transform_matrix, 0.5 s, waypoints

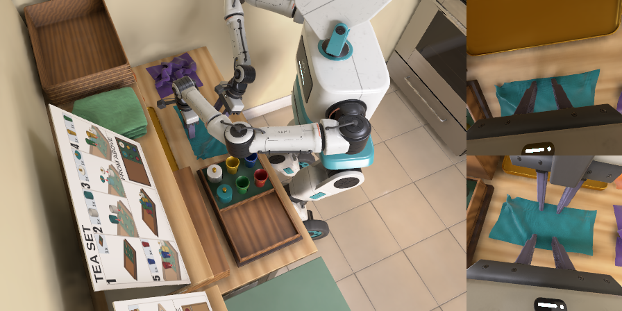R 428 -57 18, 44 16 -88, 35 -94 0, 40. L 523 -27 14, 0 0 -100, 34 -94 0, 39. Base. Camera 435 778 1230, -5 -49 -87, -100 6 3
right matrix: 0.824 0.351 0.444 0.428 0.311 -0.936 0.163 -0.057 0.473 0.004 -0.881 0.018; gripper: 0.040
left matrix: 0.940 0.342 0.001 0.523 0.342 -0.940 0.000 -0.027 0.001 0.000 -1.000 0.014; gripper: 0.039
base: 0.000 0.000 0.000

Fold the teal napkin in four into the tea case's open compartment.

right matrix: 0.827 0.344 0.445 0.427 0.304 -0.939 0.160 -0.057 0.473 0.003 -0.881 0.014; gripper: 0.033
left matrix: 0.940 0.342 -0.005 0.523 0.342 -0.940 -0.006 -0.028 -0.007 0.004 -1.000 0.012; gripper: 0.033
